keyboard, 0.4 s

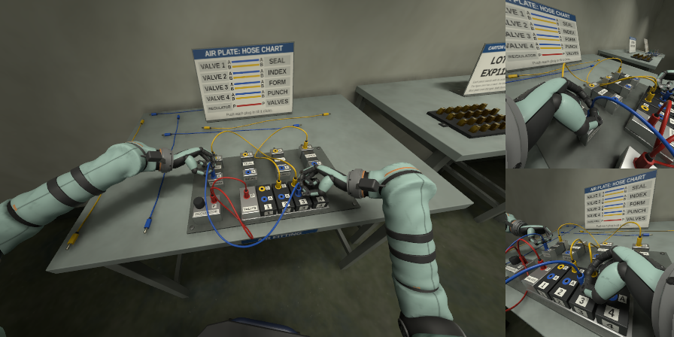R 110 356 266, -80 59 -15, -21 -4 98, 0, tips 15 33 89, 17 43 91, 6 37 53. L -122 350 335, 77 58 -25, -34 3 -94, 0, tips 17 -29 90, 17 -43 91, 6 -37 54. Base. Head 9 33. Camera 422, -2 72 69, 100 3 0

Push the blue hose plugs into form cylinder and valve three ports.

R> r3 z10 thumb 1 -7 2 index -1 9 1 middle 0 0 6 L> r1 s1 z8 thumb -1 8 2 index -2 -11 2 middle 0 -1 6
